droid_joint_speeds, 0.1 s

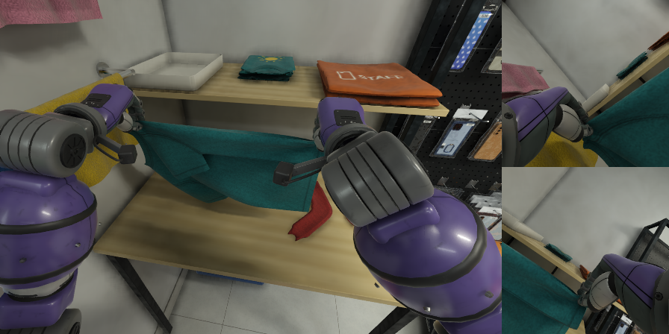R joints 66 17 -42 132 -11 -94 42, 535 -52 1152, 67 1 -74, 74 1 67, 0, tips 14 36 124, 22 50 126, 4 49 126, -13 47 121. L joints 44 25 11 134 10 -80 9, 532 325 1152, 64 21 -74, -74 -8 -67, 0, tips 17 -41 124, 20 -57 125, 6 -51 127, -12 -49 122. Torso joints 461. Base. Head 10 38. Camera 158 15 1361, 78 14 -62, 17 -98 0

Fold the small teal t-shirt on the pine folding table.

[-0.02, 0.03, 0.04, -0.08, 0.05, 0.10, 0.01, 1.00, 0.000, 0.000, 0.000, 0.000, 0.000, 0.000, 0.000, 0.000, 0.000, 0.000, 0.000, 0.000, 0.05, -0.02, -0.08, -0.09, -0.06, 0.03, 0.00, 1.00, 0.000, 0.000, 0.000, 0.000, 0.000, 0.000, 0.000, 0.000, 0.000, 0.000, 0.000, 0.000, 0.000, -0.280, 0.011, 0.02, 0.00, 0.00]
